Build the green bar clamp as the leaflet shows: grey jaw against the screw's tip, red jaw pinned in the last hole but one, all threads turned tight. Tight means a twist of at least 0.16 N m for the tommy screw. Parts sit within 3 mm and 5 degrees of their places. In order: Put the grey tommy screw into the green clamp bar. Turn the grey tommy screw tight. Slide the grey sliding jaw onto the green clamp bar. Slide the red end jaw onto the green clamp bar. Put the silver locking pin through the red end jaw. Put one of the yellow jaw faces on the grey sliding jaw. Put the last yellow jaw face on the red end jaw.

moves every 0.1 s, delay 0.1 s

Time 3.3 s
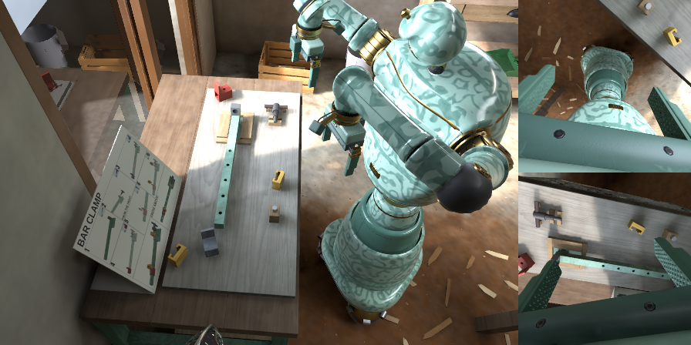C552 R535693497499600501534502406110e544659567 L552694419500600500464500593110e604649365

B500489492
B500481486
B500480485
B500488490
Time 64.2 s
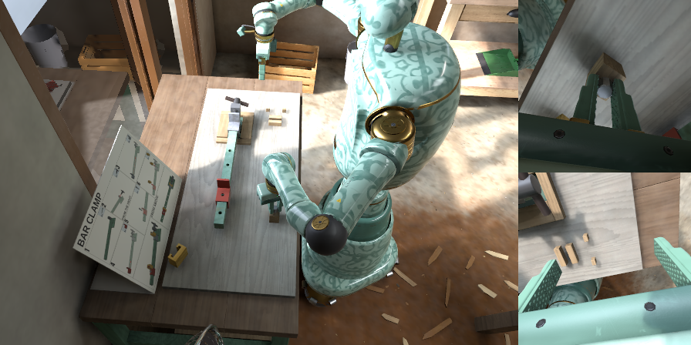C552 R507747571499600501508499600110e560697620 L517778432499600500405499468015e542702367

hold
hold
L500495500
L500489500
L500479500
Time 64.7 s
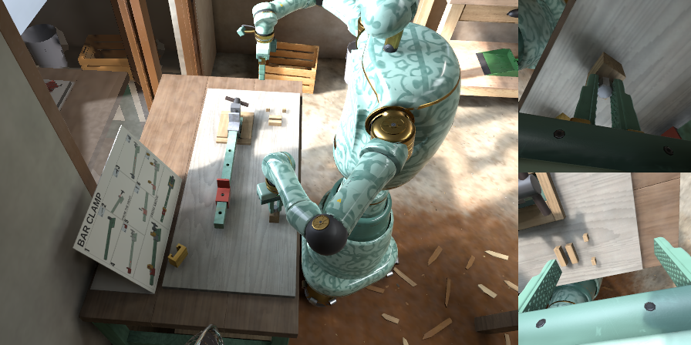C552 R507747571499600501508499600110e560697620 L517776432499600500405499468015e543701367

L498471501
L491469503
L482470505
L471471508
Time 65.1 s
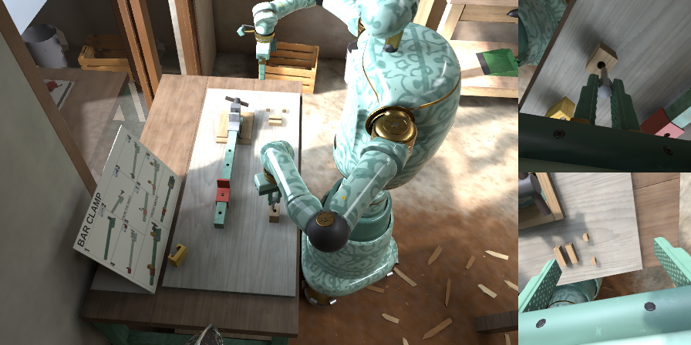C552 R507747571499600501508499600110e560697620 L513763433499600500405499468015e541696367

L462473511
L458475513
L456475513
L456475513
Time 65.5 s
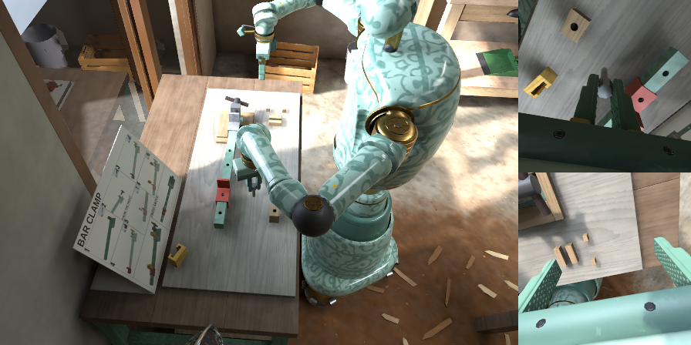C552 R507747571499600501508499600110e560697619 L495752438500600500405500468015e532690375

L457476512
L462482511500499500500
L468490509
L478502506500500501500
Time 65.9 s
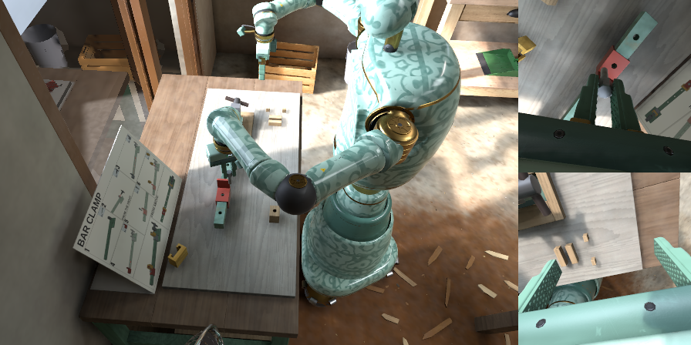C552 R507747571499600501508499600110e560697619 L479744443501600500406501467015e524686386

L487512503
L495521501
L499525500
L500526500
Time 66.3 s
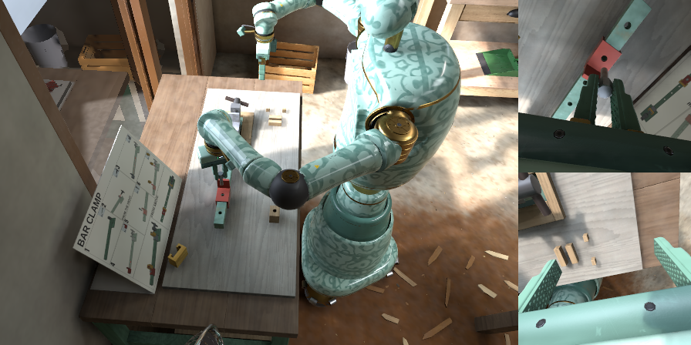C552 R507747571499600501508499600110e560697619 L475752444500600500405500467015e522690388

L500524500
L501518500
L501511499
hold
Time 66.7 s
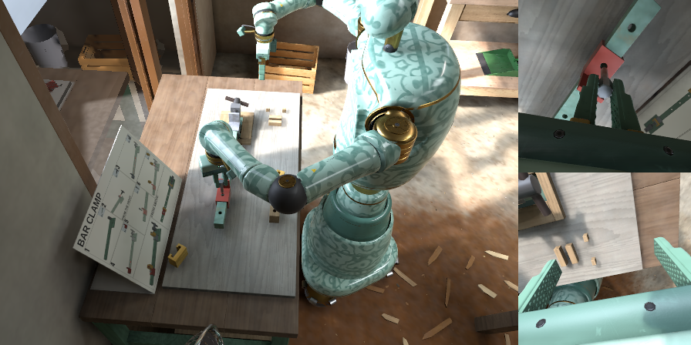C552 R507747571499600501508499600110e560697620 L475761444500600500406500467015e522694388

hold
hold
L501502501
L501504501
L500507501
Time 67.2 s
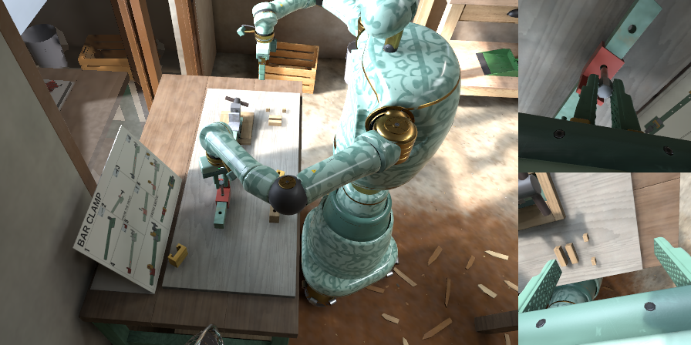C552 R507747571499600501508499600110e560697620 L475762444500600500406500467015e522695389

L500508501
L501510500
L501511500
L500514500
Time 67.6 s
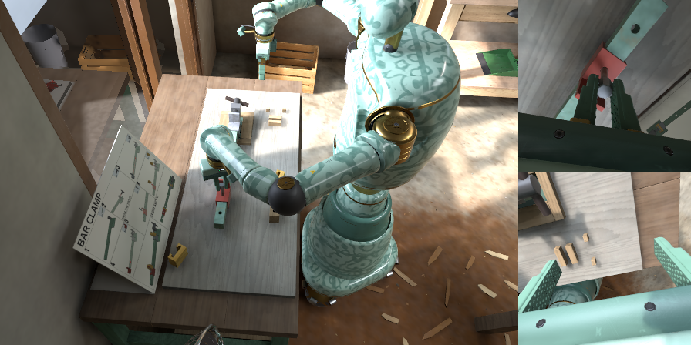C552 R507747571499600501508499600110e560697620 L475766444500600500406500467015e521698389

L500515500
L500514500
L501511500
L501507500
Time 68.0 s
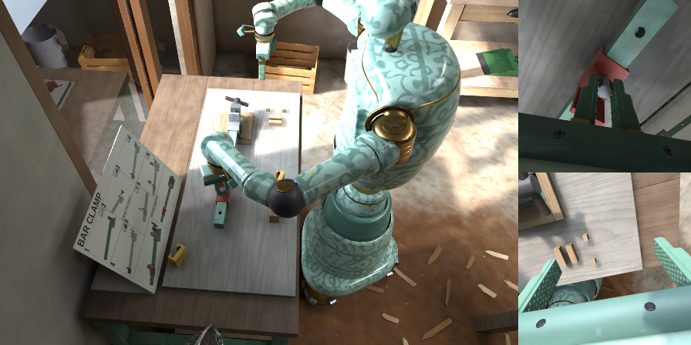C552 R507747571499600501508499600110e560697620 L475772444500600500406500467015e521701390

L500505500
hold
hold
L501501500500500499500
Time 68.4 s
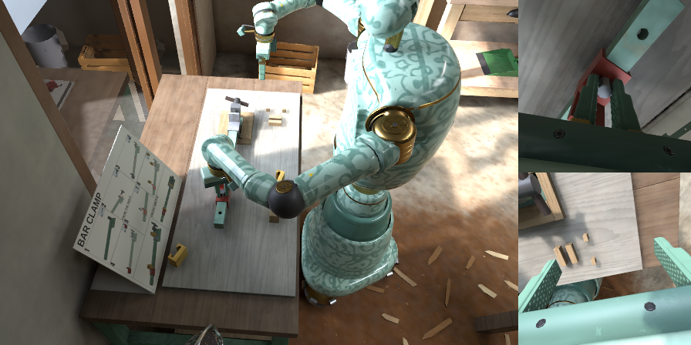C552 R507747571499600501508499600110e560697619 L475774444500600500406500467015e521701390

hold
hold
L500501500500500500517
L500500501
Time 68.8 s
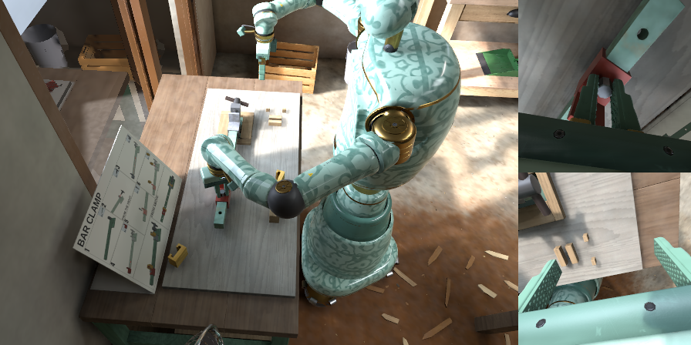C552 R507747571499600501508499600110e560697620 L475774444500600500406500467015e521701390

hold
L501497500
L501490499
L501482499
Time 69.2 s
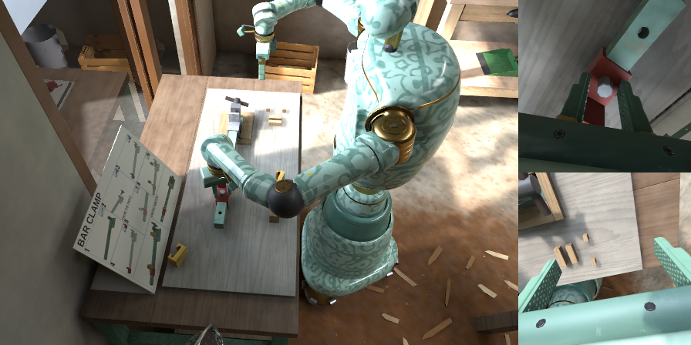C552 R507747571499600501508499600110e560697620 L475772444500600500406500467032e521701390

L500472500
L500466500
L499466498500499500500
L497470494501497500540
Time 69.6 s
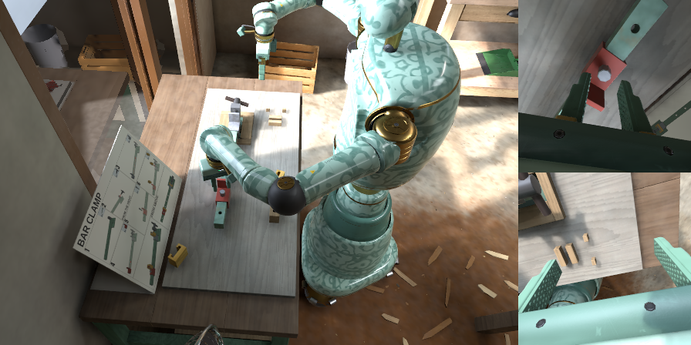C552 R507747571499600501508499600110e560697620 L475761444500600500406500467032e521694388

L492482486502494501540
L486495477503491503528
L480506469505487504500
L477514464506484504500
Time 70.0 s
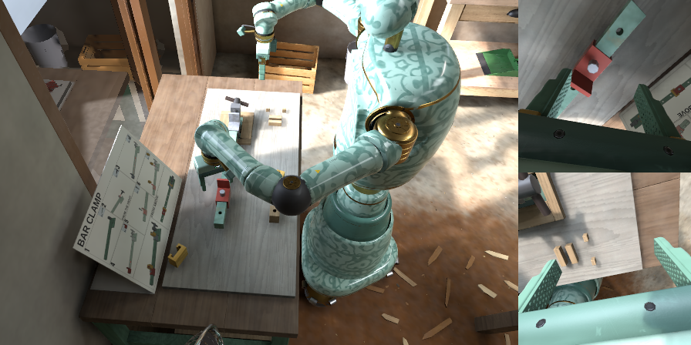C552 R507747571499600501508499600110e561697620 L470755437497600504410499457074e525693383

L476518461506483504500
L475518460505483505500
L474517460505483506500
L474517460506483506500
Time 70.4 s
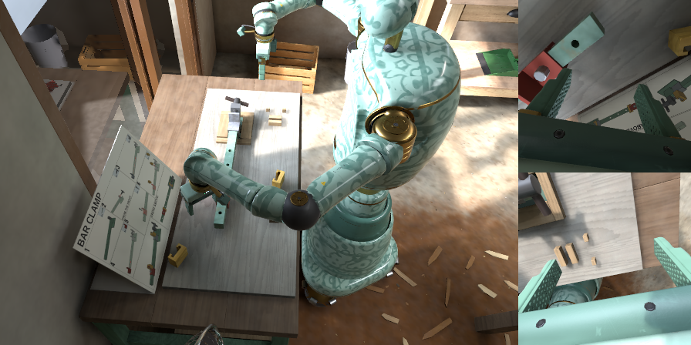C552 R507747571499600501508499600110e561697620 L459762420489599511423498436074e529699378

L474517460506484505500
L474517460505484505500
L475517462505484505500
L478516466505485505500
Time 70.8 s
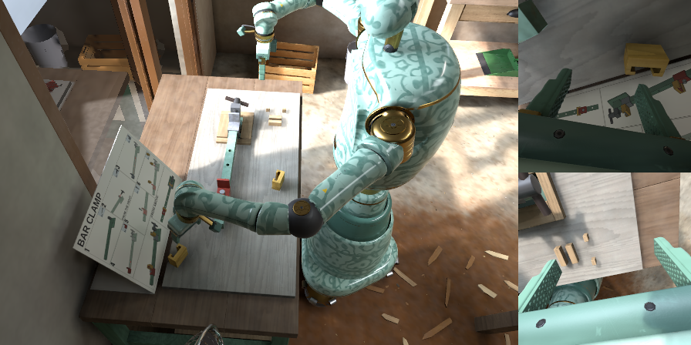C552 R507747571499600501508499600110e561697620 L448770403479597515442500419074e530705379

L486510479502491504500
L495504493500497502500
hold
hold
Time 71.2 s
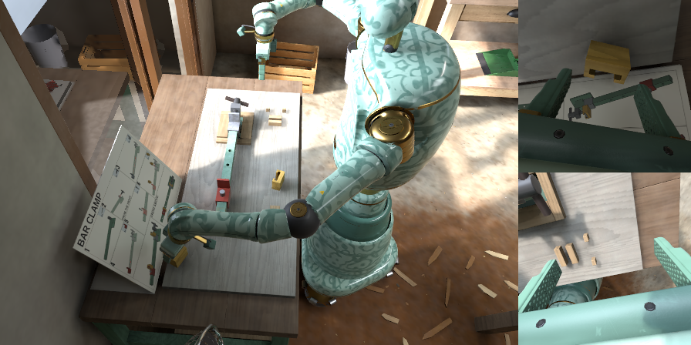C552 R507747571499600501508499600110e560697620 L444774395474595516451501413074e529707380

hold
hold
L500502500
L500505500
